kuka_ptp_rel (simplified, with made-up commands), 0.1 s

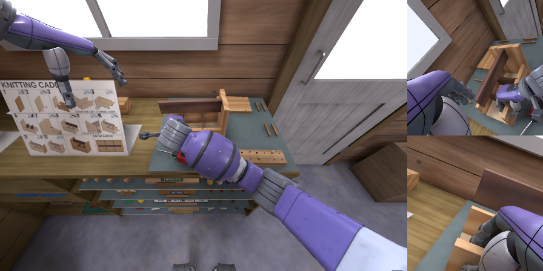R joints 65 2 -60 95 -2 -78 70, 536 136 80, 21 26 -94, 98 -2 21, 16, tips 20 31 124, 25 62 126, 7 62 127, -10 43 55. L joints 106 72 -50 118 95 -83 12, 443 241 335, 0 0 -100, -82 58 0, 96, tips 15 12 123, 21 -106 124, 4 -106 126, -12 -107 121. Torso joints 440. Base. Head 0 49. Camera 160 0 501, 66 0 -75, 0 -100 0

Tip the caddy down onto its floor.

R: GRIP(34.4)
R: SET_thumb({thumb_x -2.0, thumb_y -7.4, thumb_z 0.0})
R: SET_index({index_x -1.1, index_y 4.6, index_z 0.0})
R: SET_middle({middle_x -0.3, middle_y 3.6, middle_z -1.1})
R: SET_ring({ring_x 0.0, ring_y -1.0, ring_z 3.0})
